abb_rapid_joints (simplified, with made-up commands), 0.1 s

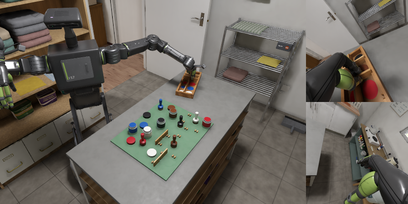R joints 125 64 -80 113 -87 98 -130, 410 -270 381, 0 0 -100, 100 0 0, 96, tips 15 -12 123, 21 106 124, 4 106 125, -13 107 122, -28 104 102. L joints 86 111 -107 73 55 -82 114, 67 809 52, -4 10 -99, 78 -62 -10, 0, tips 15 -38 124, 23 -51 126, 6 -51 125, -10 -43 56, -22 -42 51. Torso joints 420. Base. Camera 1272 53 908, -74 26 -62, 34 94 0
T_ROB_R: MoveAbsJ [125.2,63.6,-80.5,113.1,-87.5,97.7,-130.3], v10, fine, tool0;
T_ROB_R: g_MoveTo 96.0;
T_ROB_R: Set_thumb [14.9,-12.0,123.1];
T_ROB_R: Set_index [21.1,105.6,124.2];
T_ROB_R: Set_middle [3.9,106.3,125.3];
T_ROB_R: Set_ring [-12.5,106.7,121.6];
T_ROB_R: Set_little [-28.1,104.4,102.2];
T_ROB_L: MoveAbsJ [86.5,111.0,-107.0,73.4,54.7,-81.8,113.6], v10, fine, tool0;
T_ROB_L: g_MoveTo 0.0;
T_ROB_L: Set_thumb [15.4,-37.5,123.8];
T_ROB_L: Set_index [23.4,-51.2,125.6];
T_ROB_L: Set_middle [6.2,-51.5,124.7];
T_ROB_L: Set_ring [-10.0,-42.9,55.8];
T_ROB_L: Set_little [-21.9,-41.8,50.9];
Set_torso [420.2];
Set_base [0.0,0.0,0.0];

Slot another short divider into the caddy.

T_ROB_R: MoveAbsJ [125.3,63.5,-80.5,113.1,-87.5,97.7,-130.3], v10, fine, tool0;
T_ROB_L: MoveAbsJ [86.5,110.4,-108.6,72.7,55.2,-80.9,114.2], v80, fine, tool0;
T_ROB_L: Set_thumb [20.9,-72.5,105.8];
T_ROB_L: Set_index [18.1,-30.8,115.2];
T_ROB_L: Set_middle [4.4,-33.9,114.2];
T_ROB_L: Set_ring [-10.2,-43.2,55.7];
T_ROB_L: Set_little [-21.6,-41.8,50.8];
Set_base [0.0,-0.1,0.0];
